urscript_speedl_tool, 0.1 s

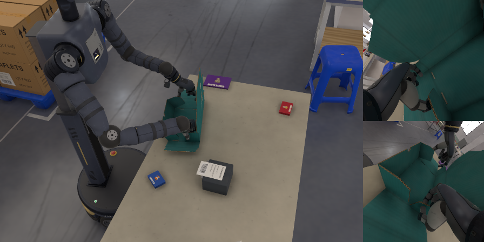R -43 1224 1106, 15 99 -1, 11 0 99, 0, tips 19 36 105, 19 50 107, 7 46 61, -10 43 56, -22 42 51. L -44 1208 1365, 2 100 0, -99 2 12, 43, tips 16 -7 119, 15 -86 120, 6 -43 74, -10 -40 66, -22 -39 60. Base. Camera 1264, -5 71 70, 100 7 0

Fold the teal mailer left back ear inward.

speedl(in_tool([0.000, 0.000, 0.000, 0.00, 0.00, 0.00]), a=5) # right
rq_move(254) # right
set_thumb([0.000, 0.000, 0.000]) # right
set_index([0.000, 0.000, 0.000]) # right
set_middle([0.000, 0.000, 0.000]) # right
set_ring([0.000, 0.000, 0.000]) # right
set_little([0.000, 0.000, 0.000]) # right
speedl(in_tool([-0.161, -0.066, 0.035, 0.67, 0.02, -0.01]), a=5) # left
rq_move(140) # left
set_thumb([0.000, 0.000, 0.000]) # left
set_index([0.000, 0.000, 0.000]) # left
set_middle([0.000, 0.000, 0.000]) # left
set_ring([0.000, 0.000, 0.000]) # left
set_little([0.000, 0.000, 0.000]) # left
set_base([0.000, 0.000, 0.00])
